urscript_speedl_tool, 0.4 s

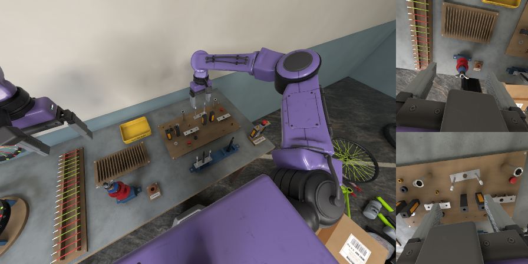R 14 484 542, 0 100 -2, 85 1 53, 82. L -357 308 186, 0 100 0, 89 0 45, 94. Base. Head -27 55. Camera 620, 0 82 58, 100 0 0

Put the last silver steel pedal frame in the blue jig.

speedl(in_tool([0.016, 0.010, 0.028, 0.00, 0.00, -0.01]), a=5) # right
rq_move(32) # right
speedl(in_tool([0.000, 0.000, 0.000, 0.00, 0.00, 0.00]), a=5) # left
rq_move(0) # left
set_base([0.000, 0.000, 0.000])
set_head([0.00, 0.00])
